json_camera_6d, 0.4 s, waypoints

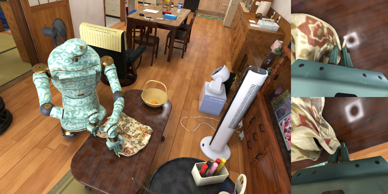R -392 292 1382, -8 78 62, -49 51 -70, 9. L -198 400 1266, 16 88 44, -78 38 -49, 13. Camera 1598, 9 -78 -62
{"right": {"position": [-0.392, 0.292, 1.382], "rotation": [0.868, 0.361, -0.341, -0.490, 0.513, -0.705], "gripper": 0.009}, "left": {"position": [-0.198, 0.400, 1.266], "rotation": [0.600, 0.267, -0.754, -0.784, 0.383, -0.489], "gripper": 0.013}}

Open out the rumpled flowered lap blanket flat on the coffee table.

{"right": {"position": [-0.394, 0.298, 1.383], "rotation": [0.865, 0.368, -0.340, -0.494, 0.507, -0.706], "gripper": 0.007}, "left": {"position": [-0.199, 0.406, 1.271], "rotation": [0.606, 0.271, -0.748, -0.783, 0.368, -0.501], "gripper": 0.005}}
